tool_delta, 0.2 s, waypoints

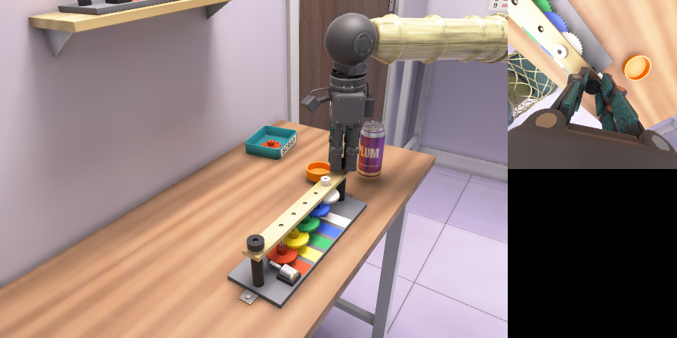R 156 379 681, 0 100 0, 9 0 100, 23. Camera 488, -3 50 87, 100 6 0

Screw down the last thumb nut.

R500500500500500587477
